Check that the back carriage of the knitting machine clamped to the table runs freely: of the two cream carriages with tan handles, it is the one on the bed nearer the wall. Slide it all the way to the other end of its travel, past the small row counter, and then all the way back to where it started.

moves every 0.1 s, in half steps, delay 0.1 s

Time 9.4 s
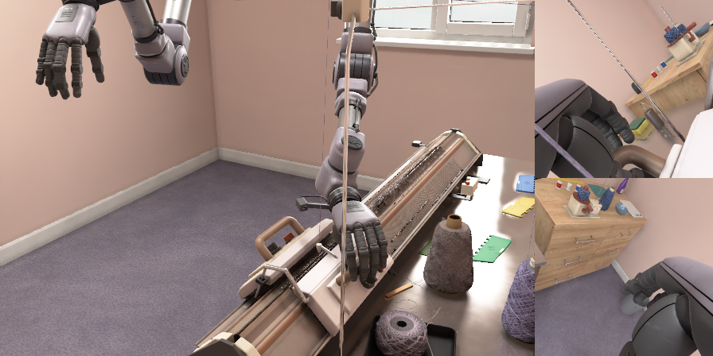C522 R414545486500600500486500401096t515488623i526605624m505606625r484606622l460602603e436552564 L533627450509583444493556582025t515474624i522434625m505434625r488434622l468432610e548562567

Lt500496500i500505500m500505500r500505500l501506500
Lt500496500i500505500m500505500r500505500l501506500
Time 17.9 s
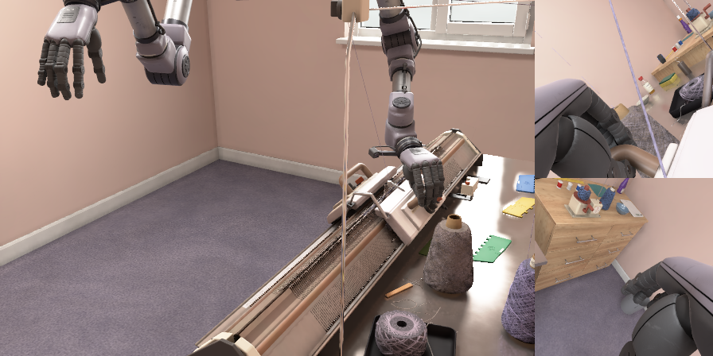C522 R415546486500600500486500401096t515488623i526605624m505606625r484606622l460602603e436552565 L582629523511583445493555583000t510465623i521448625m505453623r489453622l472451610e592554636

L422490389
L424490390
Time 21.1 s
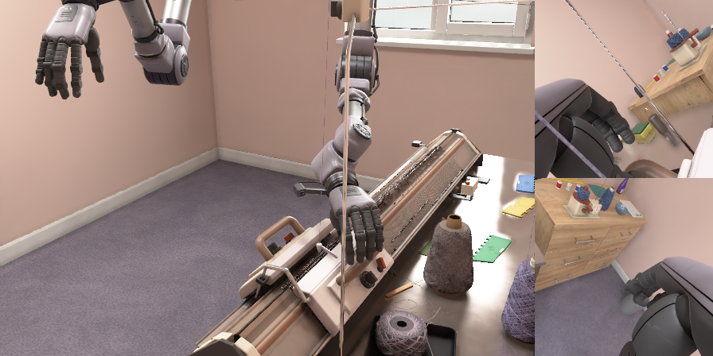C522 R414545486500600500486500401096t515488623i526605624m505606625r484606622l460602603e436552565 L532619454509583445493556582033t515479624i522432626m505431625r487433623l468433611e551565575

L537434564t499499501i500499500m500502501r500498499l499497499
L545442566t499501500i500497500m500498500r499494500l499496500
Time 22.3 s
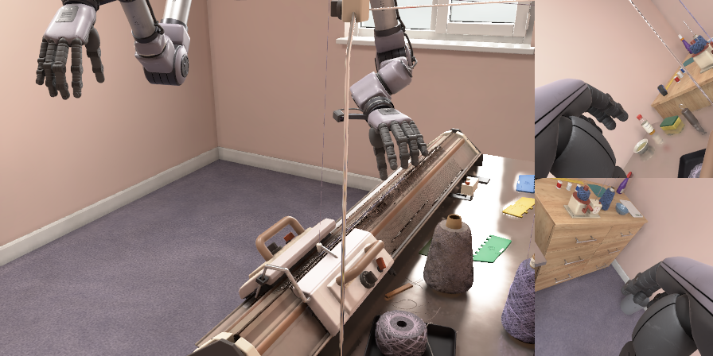C522 R414545486500600500486500401096t515488623i526605624m505606625r484606622l460602603e436552565 L555593489509583444493556582094t515509624i525400626m505399626r484400622l461402605e583565612

hold
Li500497499
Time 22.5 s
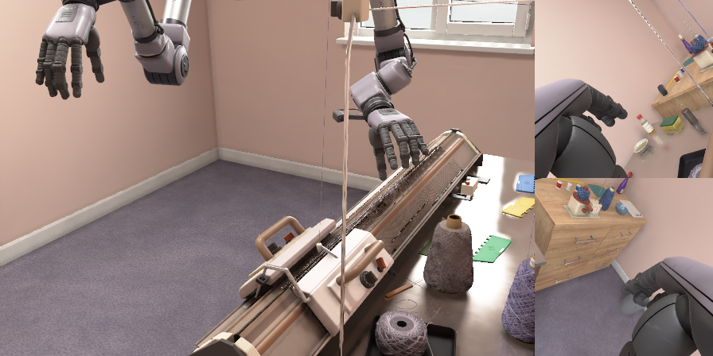C522 R414545486500600500486500401096t515488623i526605624m505606625r484606622l460602603e436552565 L555593489509583445493556582096t515512623i526397625m505394626r484395622l461401605e583565612

hold
hold
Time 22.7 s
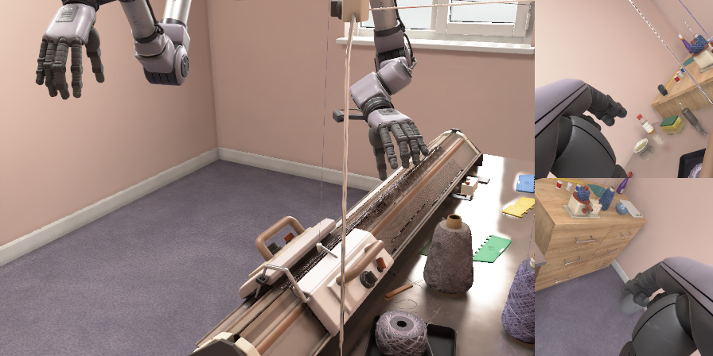C522 R414545486500600500486500401096t515488623i526605624m505606625r484606622l460602603e436552565 L555593489509583445493556582096t515512623i526395625m505394626r484394622l461401605e583565612

hold
hold
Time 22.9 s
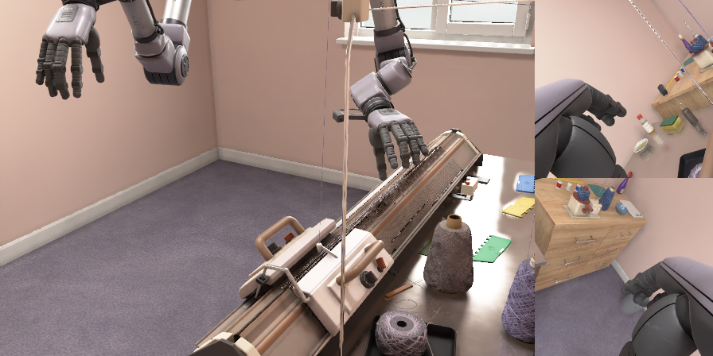C522 R414545486500600500486500401096t515488623i526605624m505606625r484606622l460602603e436552565 L555593489509583445493556583096t515512623i526394624m505394626r484394622l461401605e583565612

hold
hold
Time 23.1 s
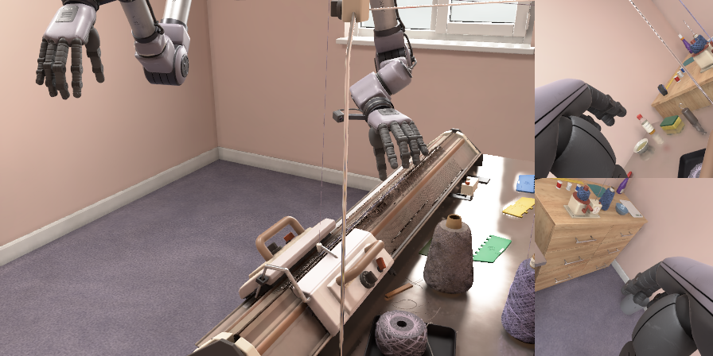C522 R414545486500600500486500401096t515488623i526605624m505606625r484606622l460602603e436552565 L555593489509583445493556582096t515512623i526394624m505394626r484394622l461401605e583565612

done
